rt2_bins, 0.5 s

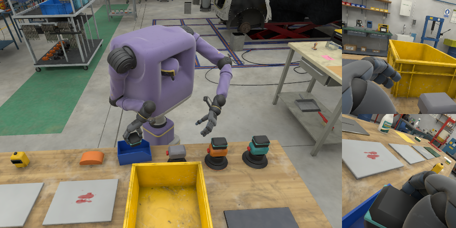R 181 -353 1005, 10 -17 -98, -41 -90 11, 54, tips 17 5 106, 26 74 106, 7 74 106. L 433 -91 1064, -36 -70 -62, -81 56 -15, 83, tips 17 11 104, 26 -92 107, 7 -92 107. Camera 908 -836 1828, -54 58 -61, 74 67 -1

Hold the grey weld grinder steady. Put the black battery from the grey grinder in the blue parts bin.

0 127 126 124 129 127 126 135 128 128 128 128 128 128 128 128 128 128 127 128 128 128 128 0 128 128 128 128 128 128 128 128 128
